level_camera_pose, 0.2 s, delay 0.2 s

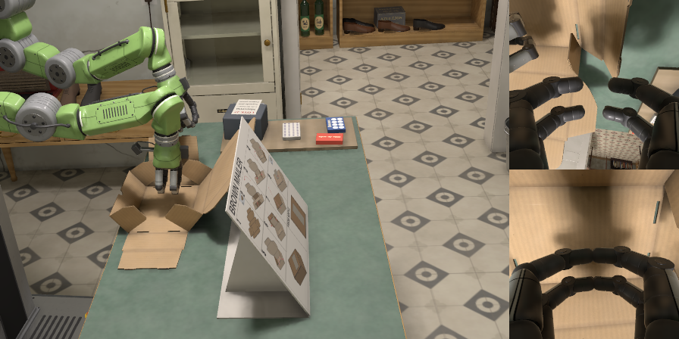R -279 899 1530, -8 99 8, 5 -7 100, 0, tips 18 -7 128, 18 5 128, -18 5 128, -18 -7 128. L -231 796 1682, 32 93 -18, 11 15 98, 25, tips 19 22 131, 18 -19 131, -18 -18 131, -18 18 130. Base. Camera 949, -3 49 87, 100 6 0
R430725632492599508505493600000t500500500i500500500m500500500r500500500 L442699671532593482511515598025t500500500i500500500m500500500r500500500 B500500500

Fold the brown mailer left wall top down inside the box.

Rt500499503i500502503m500503503r500498503 L442698669531594484511513599012t500494500i500508500m500508500r500492500
